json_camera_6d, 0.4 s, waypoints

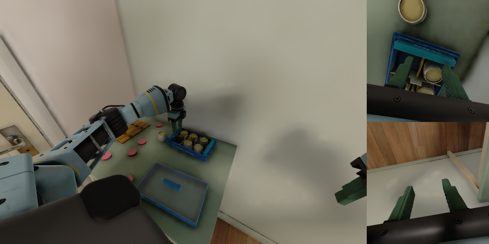R 348 159 234, 6 77 63, -89 -24 39, 50. L -34 34 690, -1 85 53, 45 -47 76, 52. Base. Head 41 32. Camera 801, 0 -85 -53
{"right": {"position": [0.348, 0.159, 0.234], "rotation": [-0.452, 0.588, -0.671, -0.890, -0.244, 0.386], "gripper": 0.050}, "left": {"position": [-0.034, 0.034, 0.690], "rotation": [-0.895, -0.248, 0.372, 0.447, -0.474, 0.759], "gripper": 0.052}, "base": [0.000, 0.000, 0.000], "head": [0.720, 0.560]}

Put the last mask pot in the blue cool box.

{"right": {"position": [0.347, 0.159, 0.234], "rotation": [-0.452, 0.588, -0.671, -0.890, -0.243, 0.386], "gripper": 0.050}, "left": {"position": [-0.125, 0.038, 0.690], "rotation": [-0.968, -0.140, 0.210, 0.252, -0.510, 0.822], "gripper": 0.058}, "base": [0.000, 0.000, 0.000], "head": [0.721, 0.560]}
